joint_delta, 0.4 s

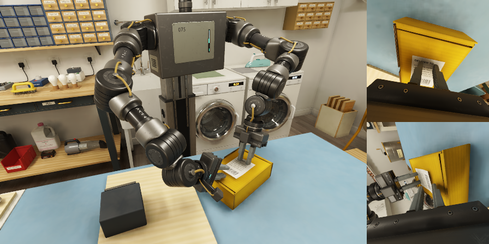R joints 71 29 -105 58 -33 54 -58, 568 -140 857, -20 85 -49, 11 -48 -87, 20. L joints 76 6 -99 78 -60 -11 81, 541 -23 843, 10 -26 -96, 97 23 4, 25. Torso joints 782. Base. Camera 963 -462 1304, -81 37 -45, 44 90 -5

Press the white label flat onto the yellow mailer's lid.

R538461493629481291592480 L499499498497500500498501 T499 B500500500
